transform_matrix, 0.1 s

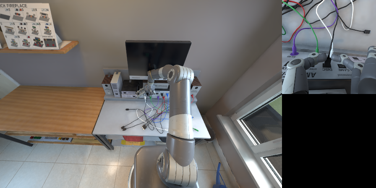R 706 54 138, -3 12 -99, -3 99 12, 11, tips 0 -18 157, 30 120 161, 0 16 160, -30 122 159. Base. Camera 19 153 920, 68 -3 -74, -4 -100 0
matrix: -0.999 -0.035 -0.027 0.706 -0.037 0.993 0.116 0.054 0.022 0.117 -0.993 0.138; gripper: 0.011; thumb: 0.000 -0.018 0.157; index: 0.030 0.120 0.161; middle: 0.000 0.016 0.160; ring: -0.030 0.122 0.159
base: 0.000 0.000 0.000

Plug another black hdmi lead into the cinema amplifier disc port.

matrix: -0.999 -0.043 -0.028 0.697 -0.046 0.992 0.116 0.053 0.022 0.117 -0.993 0.154; gripper: 0.018; thumb: 0.000 -0.023 0.157; index: 0.030 0.125 0.157; middle: 0.000 0.019 0.160; ring: -0.030 0.124 0.157
